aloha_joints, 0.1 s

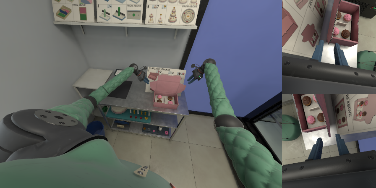R joints 57 1 -27 51 49 -102 -85, 994 5 257, -15 40 -91, 94 35 0, 35. L joints 30 42 -23 85 85 -75 -59, 857 373 199, 24 -66 -71, -94 -34 0, 28. Torso joints 930. Base. Head 30 46. Camera 137 46 840, 60 34 -72, 50 -87 0
[0.524, 0.731, -0.393, 1.481, 1.482, -1.311, -1.023, 0.26, 1.002, 0.022, -0.463, 0.891, 0.860, -1.786, -1.475, 0.32, 0.930, 0.000, 0.000, 0.000, 0.519, 0.798]

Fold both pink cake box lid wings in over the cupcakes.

[0.529, 0.701, -0.411, 1.459, 1.460, -1.293, -1.028, 0.22, 0.973, 0.007, -0.475, 0.875, 0.845, -1.736, -1.488, 0.22, 0.931, 0.000, 0.000, 0.000, 0.517, 0.799]
